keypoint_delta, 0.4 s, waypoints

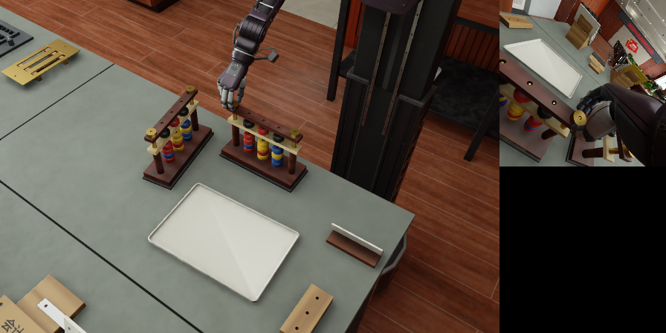R -51 867 1003, -3 100 -4, -59 -5 -81, 26, tips 13 21 104, 20 59 105, 6 59 105, -8 34 55, -18 33 50. Base. Camera 1061, -1 75 66, 100 1 0

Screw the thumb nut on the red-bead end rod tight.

R500500500488499483512501516t502519494i498487497m499489497r500500497l500500498
